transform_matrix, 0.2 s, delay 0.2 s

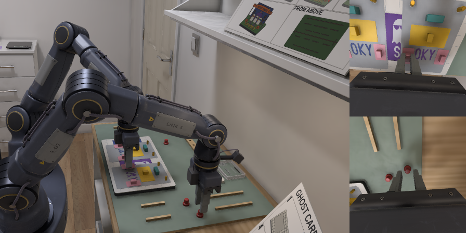R 530 -316 49, 0 0 -100, -1 -100 0, 26. L 378 -55 49, 0 0 -100, -1 -100 0, 11. Base. Camera 185 -1009 626, 31 87 -39, 95 -31 7
right matrix: 1.000 -0.007 -0.001 0.530 -0.007 -1.000 0.002 -0.316 -0.001 -0.002 -1.000 0.049; gripper: 0.026
left matrix: 1.000 -0.006 0.003 0.378 -0.006 -1.000 0.001 -0.055 0.003 -0.001 -1.000 0.049; gripper: 0.011
base: 0.000 0.000 0.000

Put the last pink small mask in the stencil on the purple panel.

right matrix: 1.000 -0.007 -0.001 0.530 -0.007 -1.000 0.002 -0.316 -0.001 -0.002 -1.000 0.045
left matrix: 1.000 -0.006 0.003 0.378 -0.006 -1.000 0.001 -0.055 0.003 -0.002 -1.000 0.046; gripper: 0.007
